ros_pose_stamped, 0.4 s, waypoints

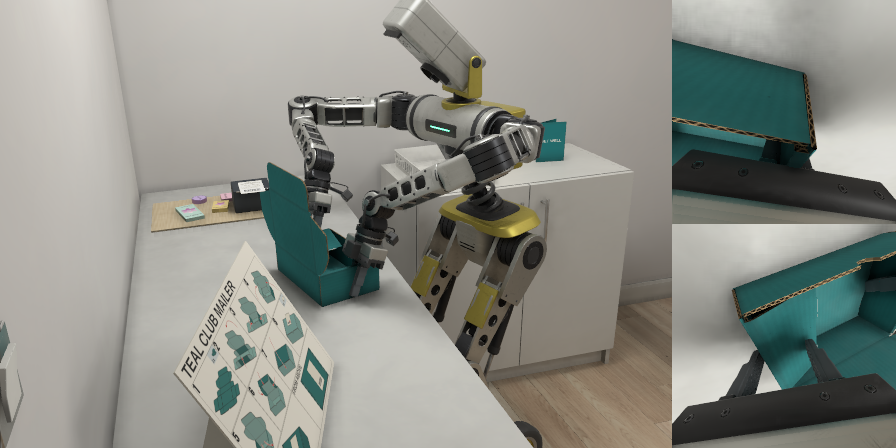R 479 -88 870, 41 27 -87, 7 94 32, 58. L 494 128 820, 38 -2 -92, 8 100 0, 9. Base. Camera 1266 1288 1534, -50 -79 -37, -83 55 -5
right_pose: {position: {x: 0.4791, y: -0.0876, z: 0.8703}, orientation: {x: 0.068, y: 0.965, z: 0.153, w: 0.200}}
right_gripper: {position: 0.0585}
left_pose: {position: {x: 0.4936, y: 0.1285, z: 0.8198}, orientation: {x: 0.038, y: 0.980, z: -0.005, w: 0.194}}
left_gripper: {position: 0.0088}
base: {forward: 0.0000, left: 0.0000, turn_left: 0.000}

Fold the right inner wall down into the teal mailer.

right_pose: {position: {x: 0.4788, y: -0.0885, z: 0.8544}, orientation: {x: 0.042, y: 0.979, z: 0.027, w: 0.198}}
right_gripper: {position: 0.0467}
left_pose: {position: {x: 0.4944, y: 0.1276, z: 0.8181}, orientation: {x: 0.037, y: 0.979, z: -0.007, w: 0.200}}
left_gripper: {position: 0.0000}
base: {forward: 0.0000, left: 0.0001, turn_left: 0.000}
